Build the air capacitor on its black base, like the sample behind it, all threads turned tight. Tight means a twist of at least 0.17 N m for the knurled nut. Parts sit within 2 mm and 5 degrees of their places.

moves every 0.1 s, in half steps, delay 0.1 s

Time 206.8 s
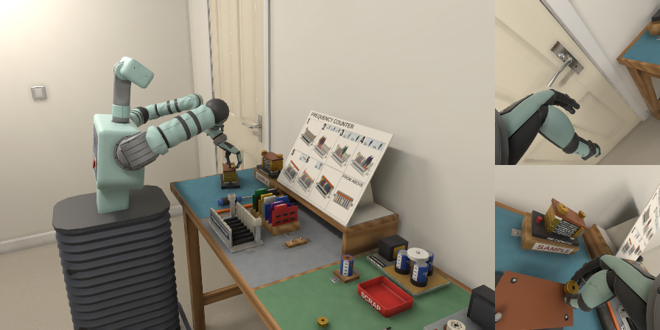C519 R481637646500600500580500440018t512523604i518554605m504552604e469565591 L452625745500600500409500458066t513500604i518422605m503421606e358596729

R501498494500616500500
R501498494500614500500
R501498494500614500500
R499496493500614500500t506517495m500498500
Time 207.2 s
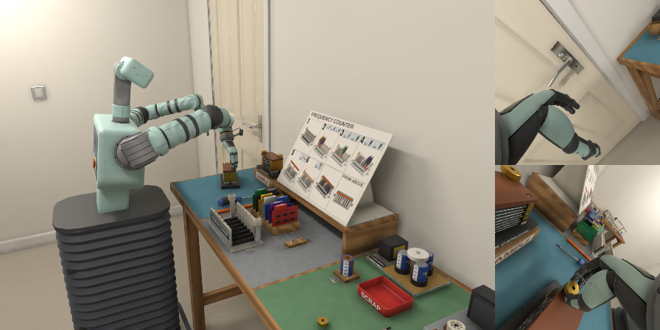C519 R481638646500600500505500400018t511523604i518554605m503552604e463574600 L452625745500600500409500458066t513500604i518422605m503421606e358596729

R499496493502616501500
R499498493502616501500
R499498493502614501500e532550471
R497500492502614501500
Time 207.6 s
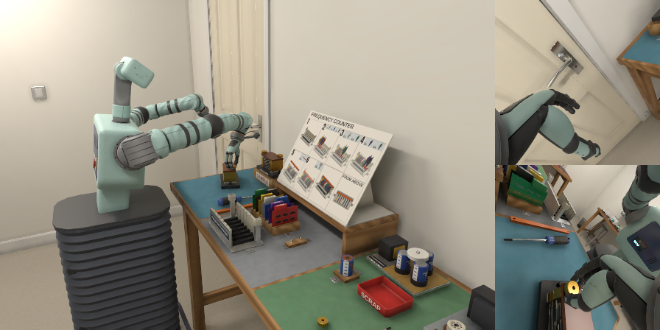C519 R481637646501600500427501432018t512523604i518555605m503553605e466584599 L452625745500600500409500458066t513500604i518422605m503421606e358596729

R498500490502616501500
R499498493502616501500
R499498493502616501500
R499498493504616502500t506518495m500497499
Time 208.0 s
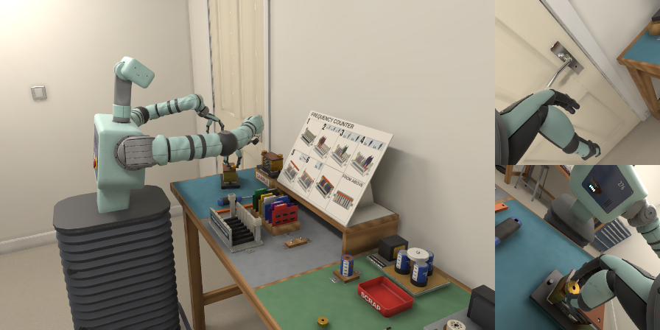C519 R481638646502600499401502511018t511523604i518555605m503553605e479598578 L452625745500600500409500458066t513500604i518422605m503421606e358595729

R499498493504616502500
R498498495503608504500e499588426
R498496495503568504500
R496496494504524502500
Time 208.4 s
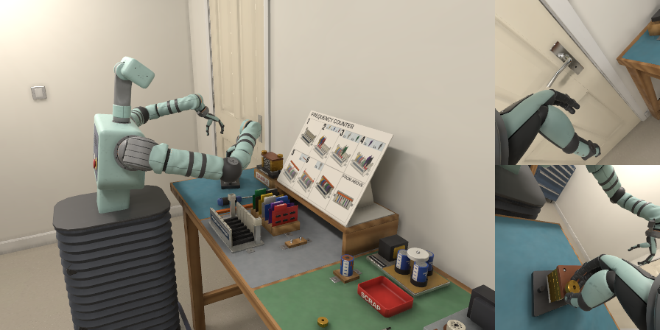C519 R481637646500600499433500574018t512525604i518556605m503554606e481614563 L452625745500600500409500458066t513500604i518422605m503421606e358596729

Rt506515495i499489497m501495498
hold
R496496496t505511497i499492498m501496499
R496496496500498500500t501504499i500497499m500499499
